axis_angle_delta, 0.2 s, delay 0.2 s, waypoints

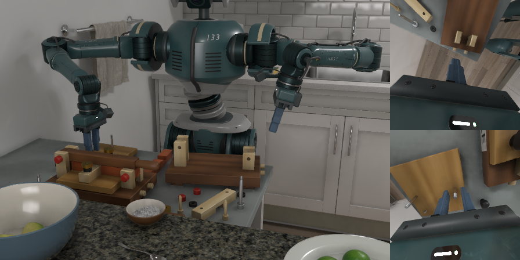R 386 -262 56, 1 0 -100, 100 -6 0, 28. L 340 305 168, 6 -25 -97, -98 -20 -1, 0. Base. Camera 1507 474 543, -90 -31 -31, -32 95 -1

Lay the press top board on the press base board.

right position: 0.0 0.0 -1.6; rotation: 0.50 0.86 0.03 0.4
left position: 0.0 0.0 -0.1; rotation: -0.49 -0.72 -0.49 0.4; gripper: 0.1
base: 0.0 0.0 0.0
